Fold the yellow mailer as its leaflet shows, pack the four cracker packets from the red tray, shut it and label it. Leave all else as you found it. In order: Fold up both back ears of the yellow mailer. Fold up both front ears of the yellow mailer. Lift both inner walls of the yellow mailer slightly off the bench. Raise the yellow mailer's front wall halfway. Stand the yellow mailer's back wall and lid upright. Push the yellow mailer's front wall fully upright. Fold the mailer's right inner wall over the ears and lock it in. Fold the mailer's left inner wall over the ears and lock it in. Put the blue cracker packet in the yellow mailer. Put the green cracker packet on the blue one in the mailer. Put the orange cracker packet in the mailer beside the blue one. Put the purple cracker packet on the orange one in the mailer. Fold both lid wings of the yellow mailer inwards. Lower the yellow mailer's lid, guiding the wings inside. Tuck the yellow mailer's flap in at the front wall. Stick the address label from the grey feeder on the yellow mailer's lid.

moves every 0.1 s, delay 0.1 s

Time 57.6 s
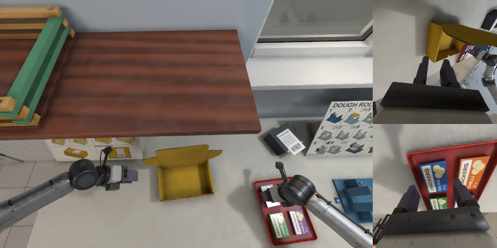C563 R596696269500600500598500519075e639621205 L453672282564577508576436510028e366611227 E500563

hold
hold
R499512501
R499523501500501500500
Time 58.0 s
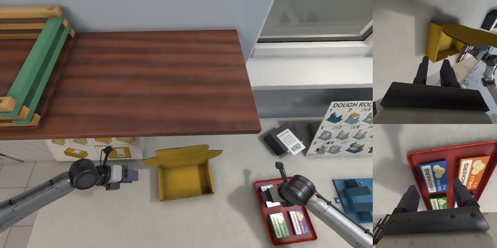C563 R596696269500600500598500519075e639621205 L453672283564577508576436510028e366612227 E500563

R499528501
R500525501500501500500
R500515500
R501511499500501499480
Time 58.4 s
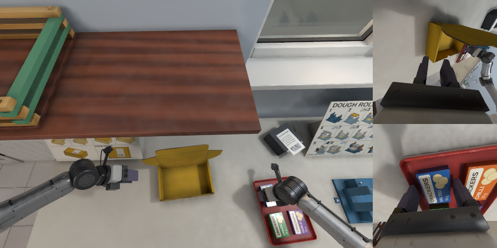C563 R595706269499600500598501517075e635626206 L453672283564577508576436510028e366612227 E500563

hold
hold
hold
hold
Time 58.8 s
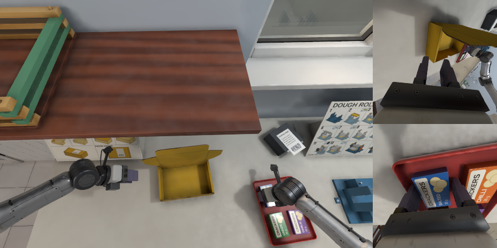C563 R595708269500600500599500517067e634627205 L453672283564577508576436510028e366612227 E500563

hold
hold
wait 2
R500500501
R500500502
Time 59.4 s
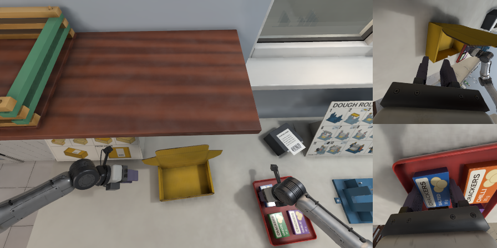C563 R595708269500600500599500517057e634627205 L453672283564577508576436510028e366612227 E500563

R500500502
hold
hold
R498481500
